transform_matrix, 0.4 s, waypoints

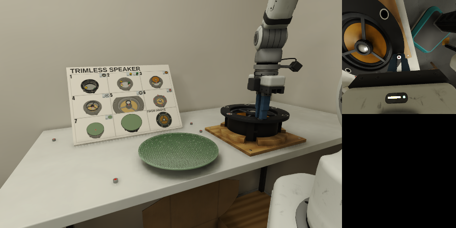R 227 -378 112, 0 1 -100, -63 78 1, 11. Camera 174 239 276, 51 -82 -27, -85 -52 -2
matrix: -0.779 -0.627 0.000 0.227 -0.627 0.779 0.011 -0.378 -0.007 0.008 -1.000 0.112; gripper: 0.011

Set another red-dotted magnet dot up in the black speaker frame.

matrix: -0.779 -0.627 0.000 0.227 -0.627 0.779 0.010 -0.378 -0.007 0.008 -1.000 0.109; gripper: 0.001
